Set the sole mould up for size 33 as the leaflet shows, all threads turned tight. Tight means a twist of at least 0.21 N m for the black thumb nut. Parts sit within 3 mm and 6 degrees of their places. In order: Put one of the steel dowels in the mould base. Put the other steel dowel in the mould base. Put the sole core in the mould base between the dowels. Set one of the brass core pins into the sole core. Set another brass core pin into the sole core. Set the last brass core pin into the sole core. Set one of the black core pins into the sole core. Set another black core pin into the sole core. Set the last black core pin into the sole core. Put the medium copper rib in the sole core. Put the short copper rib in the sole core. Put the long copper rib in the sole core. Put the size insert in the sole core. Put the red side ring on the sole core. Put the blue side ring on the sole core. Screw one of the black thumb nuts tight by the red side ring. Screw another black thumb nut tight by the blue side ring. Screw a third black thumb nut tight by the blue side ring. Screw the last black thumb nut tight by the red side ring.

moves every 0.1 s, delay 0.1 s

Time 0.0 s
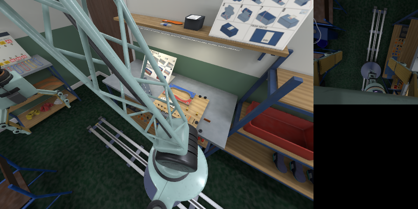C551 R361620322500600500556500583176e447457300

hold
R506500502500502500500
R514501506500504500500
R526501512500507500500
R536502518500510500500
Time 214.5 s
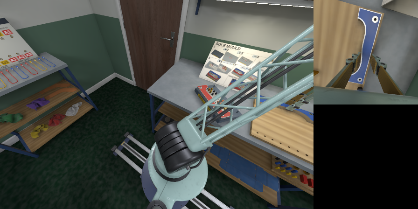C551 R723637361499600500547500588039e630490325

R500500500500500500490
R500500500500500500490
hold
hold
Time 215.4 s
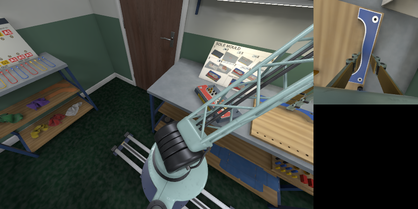C551 R723634361500600500547500588038e629489324

R484468499500503500500
R470474497500505501500
R458484496500508501500
R452492496500509502500
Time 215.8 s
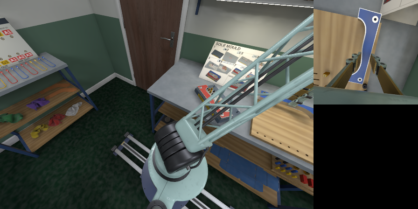C551 R711626360502600501555498584038e617478321

R449492496500509503500
R451493496499509503500
R450494497499509503500
R450494500500509503500
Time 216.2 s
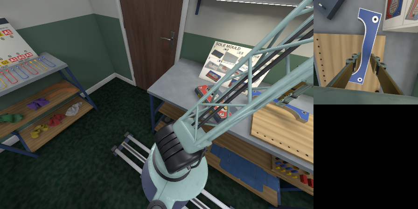C551 R689624358502600500567498574038e602467319

R451493502500510503500
R450493505500510504500
R450494508499509503500
R451494510500509503500
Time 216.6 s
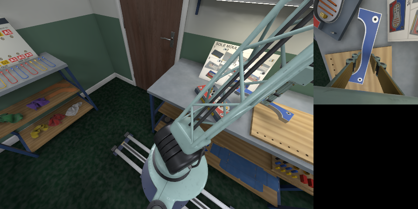C551 R667622360502600500578498563038e588459318

R452493513500509503500
R453494515500509503500
R453494518500509503500
R454494519501509502500
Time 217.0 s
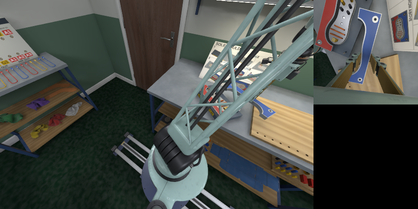C551 R646621366502600500586498550038e575453319

R454494519501509503500
R456494519501509503500
R461496518501508503500
R473502512501505502500
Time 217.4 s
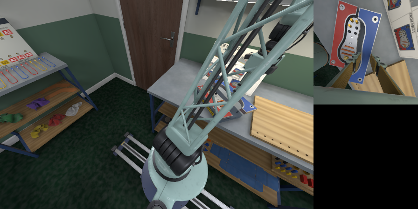C551 R627620374502600500593498537038e564450320

R486508506
R496506502501500503500
hold
hold
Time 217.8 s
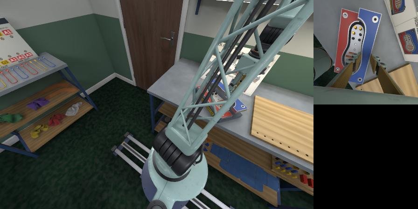C551 R623622375500600500593500536038e564450322

R501498501
hold
hold
hold
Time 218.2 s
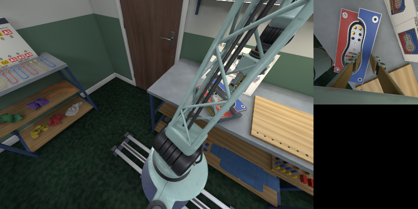C551 R623623376500600500593500536038e564451322

hold
R500497500
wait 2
R500498500
R500501501
R500503501
R500503500
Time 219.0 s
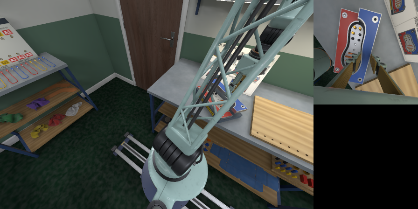C551 R623624376500600500593500536038e565451323

R499502499
R499504500
R500504500
R500503500
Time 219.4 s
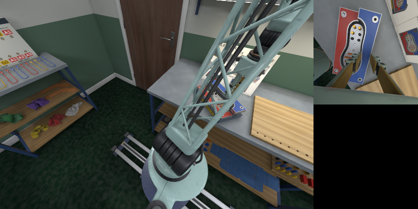C551 R623626376500600500593500536038e567452324

R500503500
R500503500
R500503500
R500497500
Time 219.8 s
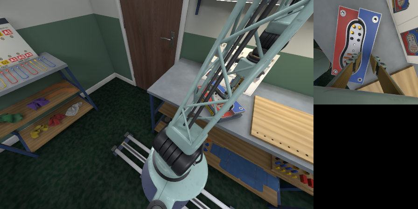C551 R623628376500600501593500536038e568452325

hold
hold
hold
hold
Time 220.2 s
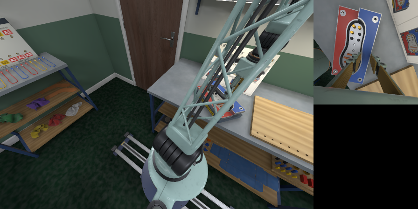C551 R623628376500600500593500536038e567452325

R500498500
hold
R499499499
R498500498
hold
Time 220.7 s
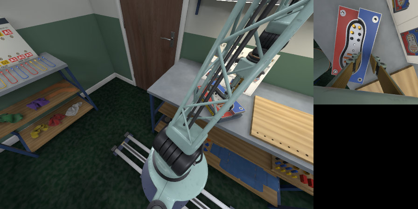C551 R623628376500600501593500536038e567452325

hold
hold
R499498500
R499500500
